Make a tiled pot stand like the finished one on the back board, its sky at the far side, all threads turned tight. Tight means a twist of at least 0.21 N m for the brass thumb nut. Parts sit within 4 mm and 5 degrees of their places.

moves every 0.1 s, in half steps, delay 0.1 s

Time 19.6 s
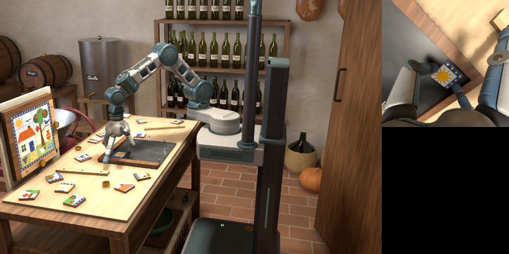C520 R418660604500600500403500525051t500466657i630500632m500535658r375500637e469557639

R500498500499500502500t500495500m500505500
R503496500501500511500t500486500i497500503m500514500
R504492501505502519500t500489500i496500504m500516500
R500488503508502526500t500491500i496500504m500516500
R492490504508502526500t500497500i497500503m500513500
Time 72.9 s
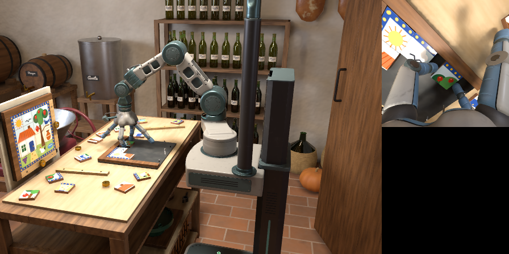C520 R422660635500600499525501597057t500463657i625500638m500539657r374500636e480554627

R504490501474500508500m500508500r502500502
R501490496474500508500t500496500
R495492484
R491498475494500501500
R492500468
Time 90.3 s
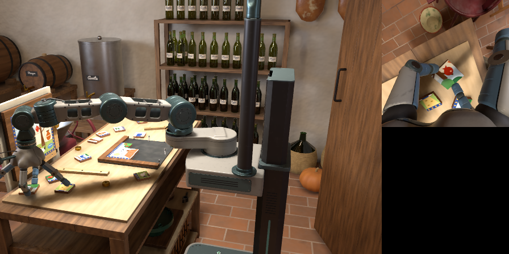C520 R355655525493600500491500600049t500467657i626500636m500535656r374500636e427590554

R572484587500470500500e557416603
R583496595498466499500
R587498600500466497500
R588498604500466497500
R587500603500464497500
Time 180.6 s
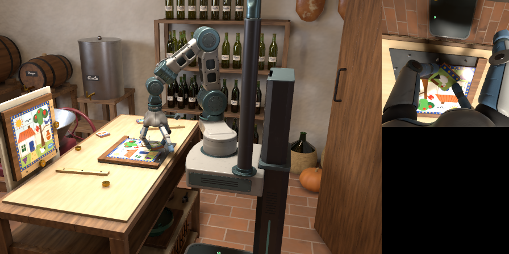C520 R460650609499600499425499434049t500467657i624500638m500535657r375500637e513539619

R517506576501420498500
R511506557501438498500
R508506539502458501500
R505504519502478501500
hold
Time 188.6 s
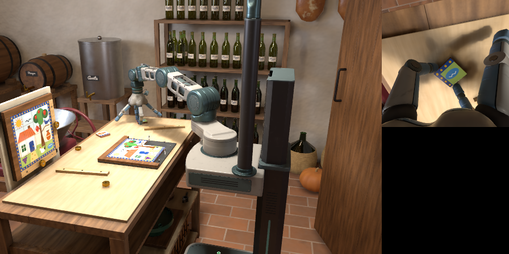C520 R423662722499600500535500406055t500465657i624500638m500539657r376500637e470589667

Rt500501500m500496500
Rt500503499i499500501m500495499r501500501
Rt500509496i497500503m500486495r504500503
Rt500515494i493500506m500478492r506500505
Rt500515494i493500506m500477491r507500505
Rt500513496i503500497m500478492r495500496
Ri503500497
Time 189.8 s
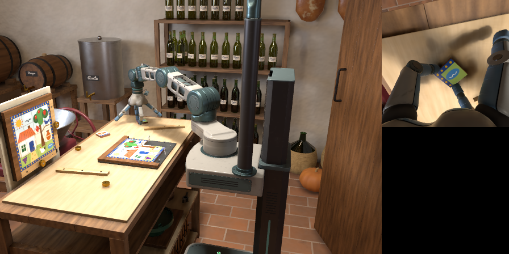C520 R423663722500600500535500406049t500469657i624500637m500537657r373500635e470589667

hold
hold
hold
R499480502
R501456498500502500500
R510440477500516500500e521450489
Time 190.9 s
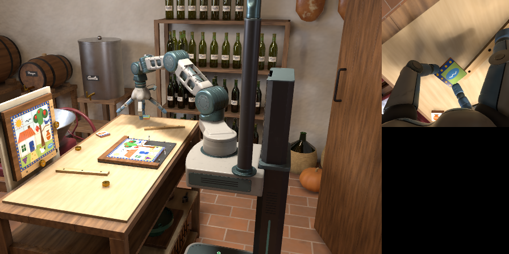C520 R432651705500600501494501400049t500468657i626500636m500537657r371500633e481568659

R556498392497578500500
R554500392497578500500
R555500393497578500500
R555500393497578500500e556460447
R556498392497580498500e559464447
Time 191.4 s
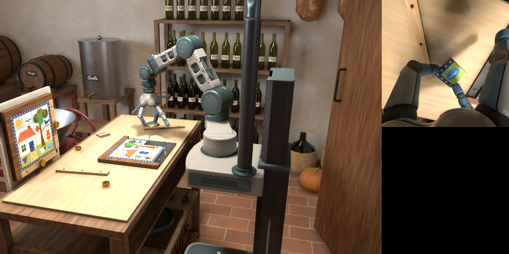C520 R446651677499600501429500429049t500468657i626500636m500537657r371500633e496550643

R556498392497580498500
R554500392497578500500
R552502394497576500500
R548502403496570499500
R542506414497562498500
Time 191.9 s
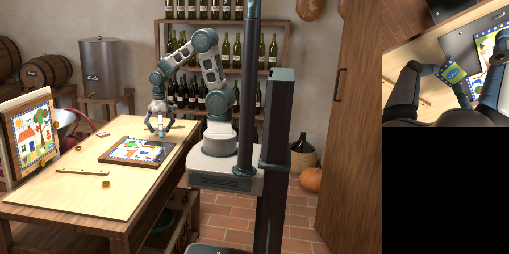C520 R461651649499600501400499494049t500468657i626500636m500537657r371500633e512541628

R533508435498548499500
R522506456497532500500
R510502477497516500500
hold
R498500499498500499500
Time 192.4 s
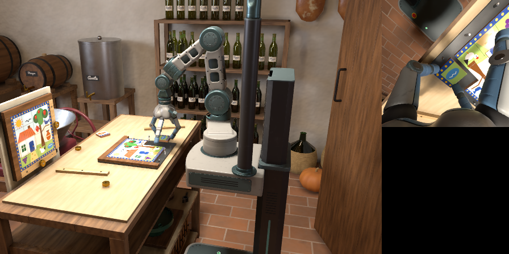C520 R467652636499600501403499526049t500468657i626500636m500537657r371500633e520539623

hold
R500502500
R501520498
R500536497e477512510
R498538499
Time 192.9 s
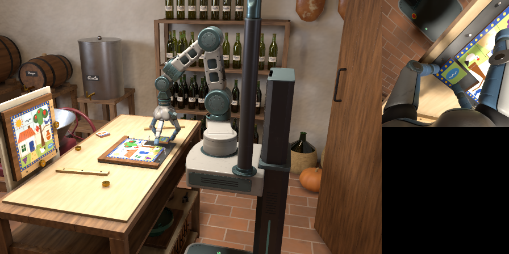C520 R467655636500600500403500526049t500468657i626500636m500537657r371500633e518539624

R503528500
R497516500
R497508500
R500502497
R501500493
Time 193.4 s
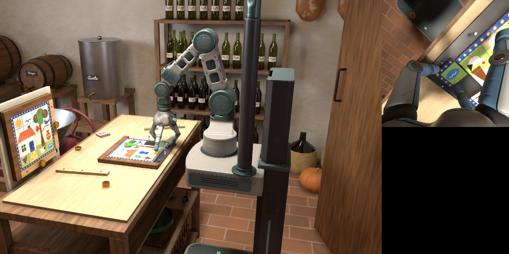C520 R467660636500600500403500526049t500468657i626500636m500537657r371500633e513541625

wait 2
R500500500
hold
Rt500510497m500484495
Rt500503499m500494498
R500498500t500499500m500501500
R500496500t500497500m500503500
R500492500t500495500m500505500
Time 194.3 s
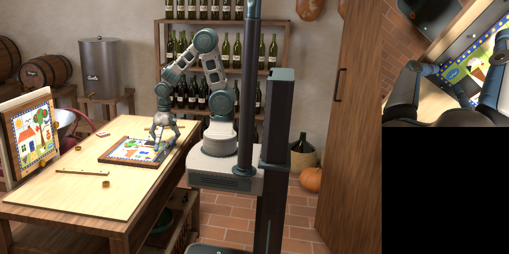C520 R467660635500600500403500526052t500467657i626500636m500538657r371500633e513541625

R500480500t500483500i499500501m500513500r502500503
R500466500t500486500m500509500r504500504
R500464500i499500502m500505500r504500504
R500470500r503500503
R500482500
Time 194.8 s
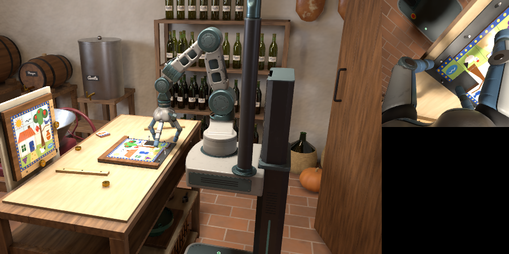C520 R467654635500600500403500526078t500451657i625500637m500549657r374500636e518539624

R500494500r501500501
hold
hold
R474494510500506500500
R446490524500510500500
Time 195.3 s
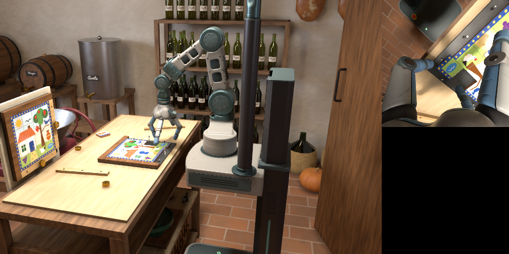C520 R467652635500600500403500526079t500451657i625500638m500549657r375500638e520539623

R416492536500516500500
R397498544500518500500
R385500550500520500500e405532527
R381500552502522501500e402538528
R380500553502522501500e402540528
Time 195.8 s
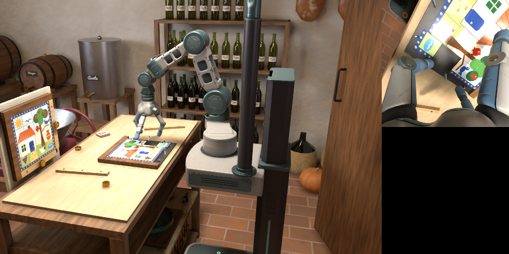C520 R445650645501600499408501539079t500451657i625500638m500549657r376500638e501544629

R378500552502522501500e401544527
R378502552502522501500
R378500552502522501500
R377500554502522501500
R378502552503522502500
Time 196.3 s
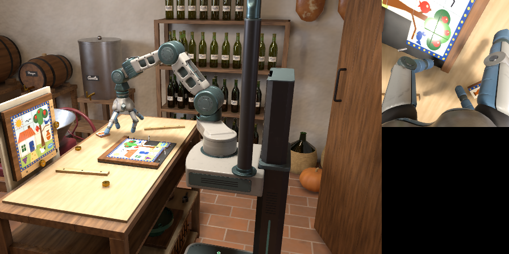C520 R413650659501600499418501557079t500451657i625500638m500549657r376500638e474556636

R389504548503520502500
R402506541502518504500
R424506532500514503500
R449506523502510501500
R473504512
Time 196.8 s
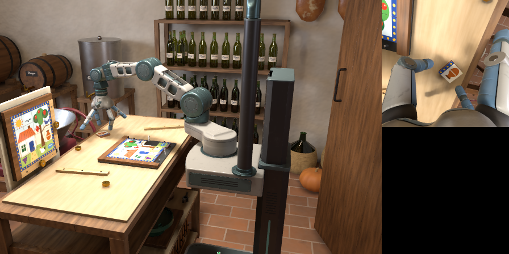C520 R386651671501600499429501571079t500451657i625500638m500549657r376500638e449575640

hold
hold
hold
R500530500t500505500m500496500
R500556500500502500500
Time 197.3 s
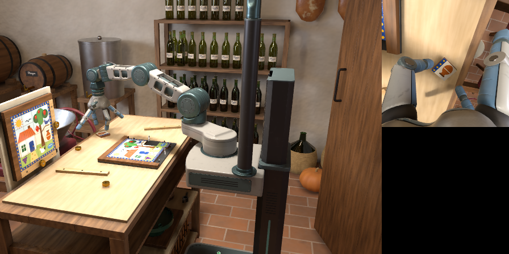C520 R382652672500600500431500572079t500451657i625500638m500549657r376500638e446579640

R500554500t500505500m500496500
R500532500t500505500m500496500e504514505
R501516498t500505500m500496500
R500510500t500505500m500496500
Rt500505500m500496500
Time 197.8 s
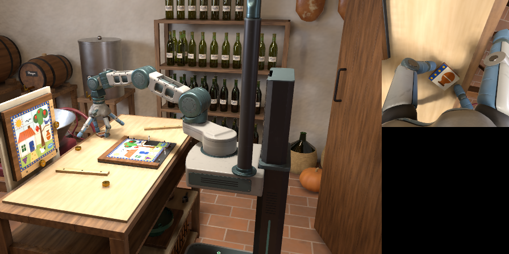C520 R383662672500600500431500573065t500459657i625500638m500543657r376500638e446583641

Rt500505500m500496500
R499504502t500505500m500496500
Rt500505500m500496500
Rt500505500m500496500
Rt500505500m500496500
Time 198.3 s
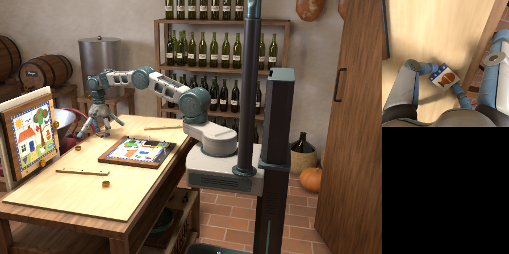C520 R383662672500600500431501573054t500465658i625500638m500538657r376500638e446584641

Rt500503499m500497499r501500501
Rt500508497i497500503m500488496r505500504
Rt500514494i493500506m500479492r507500506
Rt500515494i493500506m500477491r507500506
Rt500513496i503500497r496500496
Ri503500497r496500496
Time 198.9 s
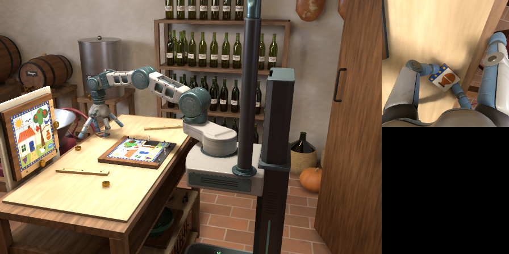C520 R382663672500600500431500573049t500468657i619500643m500536657r382500643e446584641

R500502500500500500500
Ri503500497r495500496
Rt500511496i504500496
hold
Rr498500497
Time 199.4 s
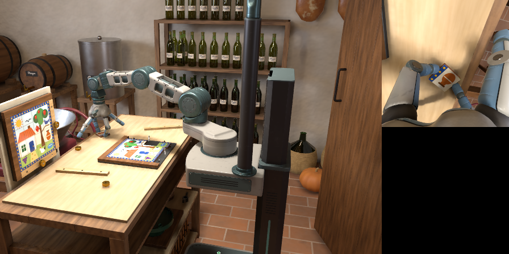C520 R382663672500600500431500573049t500468657i625500637m500536657r374500636e446584641

hold
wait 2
R501480498
R505456496500496500500
R526440490500478500500
R552442479500456500500
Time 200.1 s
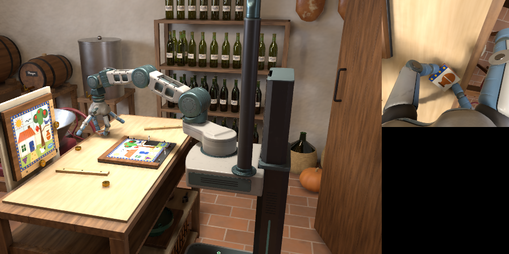C520 R383658672500600500431500572049t500467657i626500636m500536657r372500634e446581640

R581462467500432500500
R602484457500414500500
R615498450498404499500e607434487
R619498448498398499500
R622498448500396497500
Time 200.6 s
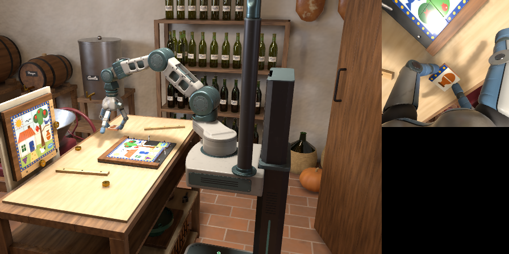C520 R404651663499600501401499516049t500467657i626500636m500536657r372500634e468561638

R622498448500396497500
R622500448500398497500
R619500448498400499500
R609502451497406498500
R596506458498416496500
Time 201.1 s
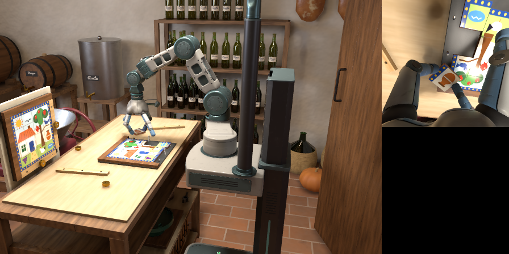C520 R433651651499600501424500435049t500467657i626500636m500536657r372500634e496548631

R572508470500438497500
R549506480500458497500
R526502490500478497500
hold
R500500500
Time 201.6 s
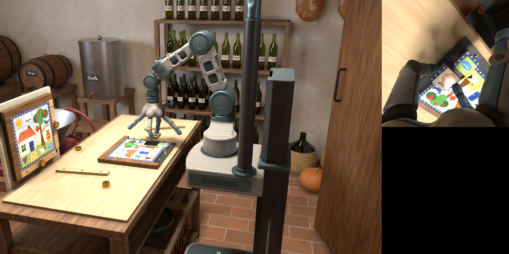C520 R454652642500600500474500403049t500467657i626500636m500536657r372500634e509543627

hold
R500502500
R500520500
R500538500
R500538500
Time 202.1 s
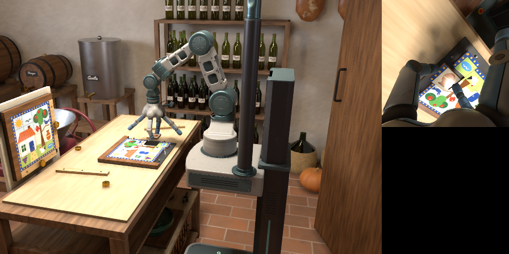C520 R454654642500600500475500403049t500467657i626500636m500536657r372500634e508544627

R500528500e489514504
R500516500
R501508498
hold
hold
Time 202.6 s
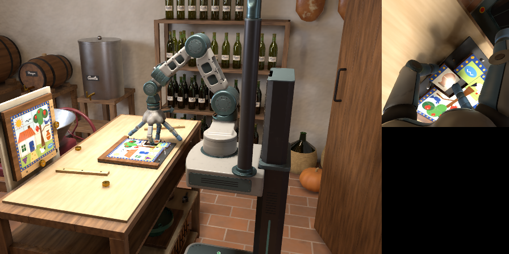C520 R454660642501600500475500403049t500467657i626500636m500536657r372500634e505546628

hold
Rt500509497m500483494r498500498
R500498500t500503499m500494498r499500499
Rt500499500m500501500r500500501
R499498502499500502500t500497500m500503500
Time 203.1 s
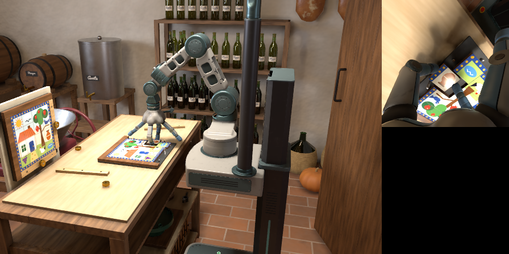C520 R454660642500600500475500403051t500466657i626500636m500536657r371500633e505546628

R495496504489500504500t500495500m500505500
R494492505478500506500t500485500i499500501m500513500r502500502
R496490502475500506500t500488500i499500502m500510500r503500503
R498488496475500506500
R495492484484500505500m500502500
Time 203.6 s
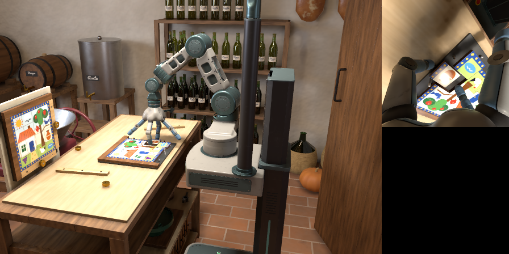C520 R453659642497599486475486404076t500452657i625500637m500548657r374500636e506547632

R492498474i499500501r501500501
R493500467r501500501
R493500467
R492500474
R493500479
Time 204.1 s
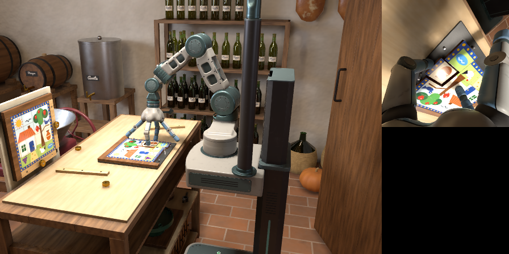C520 R451658634495598481475480405078t500451657i625500638m500548657r376500638e506547632

R495500486m500500501
hold
R500500497
Rt500503500
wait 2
R502498507503500500500t500504500
R505494514504500498500
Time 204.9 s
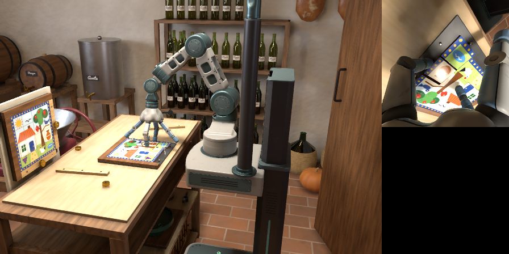C520 R450658632495598481475481405080t500450658i625500638m500548658r376500638e505546631

R503476512504500498500t500503500
R501458506503502500500t500499500
R507464501500518500500
R514482501500540500500
R520494503499562502500
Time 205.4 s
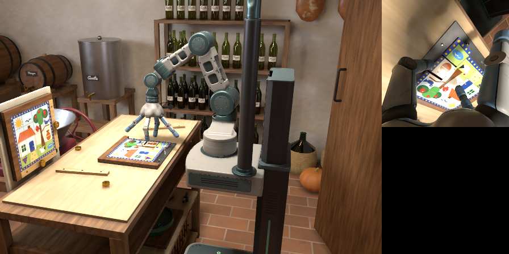C520 R451651634495599484470483406077t500452658i625500638m500548658r376500638e510544629

R527498501497578500500
R532500502497586500500
R530500501499590502500
R531500499499592502500
R532500502499592502500
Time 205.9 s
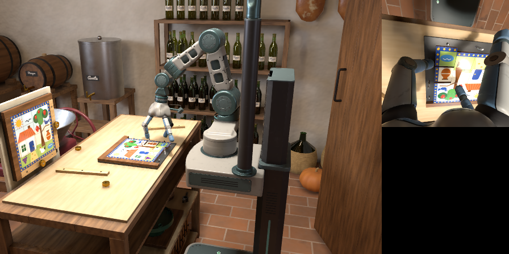C520 R458651635484598490417482448078t500452658i625500638m500548658r376500638e521540625

R529500502499584502500
R523500500500574500500
R518500499500556500500
R513504500500538500500e512504491
R507520501500520500500e494508495
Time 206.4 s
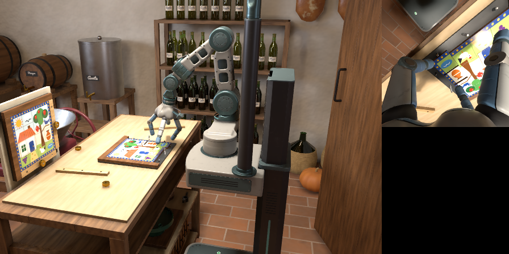C520 R465651635481598503403480516078t500452658i625500638m500548658r376500638e530539621

R503536500e477510500
R497534500
R497524500
R494510501
R485504503
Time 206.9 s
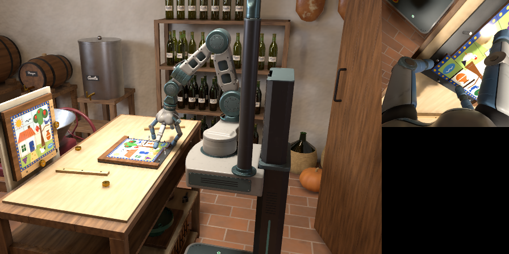C520 R465657636481598505405480525078t500452657i625500638m500548658r376500638e526541621

R478500506
R481500505
R486500505
R493500502
hold
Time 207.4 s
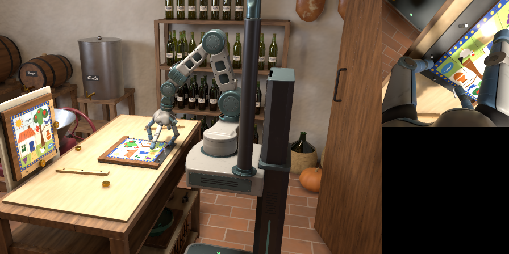C520 R461658637481598505405481525079t500451658i625500638m500548658r376500638e522542623

hold
R507498498500500497500m500494500
R514492495499500494500m500488500
R512474497498500496500m500487500
R506460502498502499500t500504499i499500501m500497499r501500501
